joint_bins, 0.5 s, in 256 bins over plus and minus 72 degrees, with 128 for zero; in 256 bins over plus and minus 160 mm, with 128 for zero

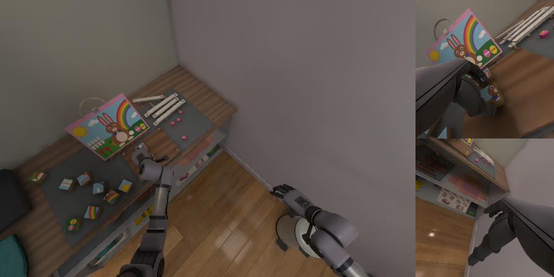R joints -50 51 133 29 -36 4, 260 -330 96, 0 0 -100, 86 52 0, 96, tips 15 -12 123, 26 105 124, 5 106 125, -16 106 122, -40 102 103. L joints -2 -5 90 -45 -55 57, 481 325 51, 15 15 -98, -71 -67 -22, 60, tips 15 -9 124, 24 -84 126, 5 -84 126, -11 -40 63, -27 -38 57. Torso joints 600. Base. Head 1 64. Camera 221 1 832, 43 1 -90, 2 -100 0

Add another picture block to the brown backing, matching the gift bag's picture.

128 128 128 128 128 129 255 128 128 128 128 128 128 128 128 128 128 128 128 128 128 128 132 132 124 132 128 128 160 128 128 128 128 128 128 128 128 128 128 128 128 128 128 129 128 128 128 128 128 128
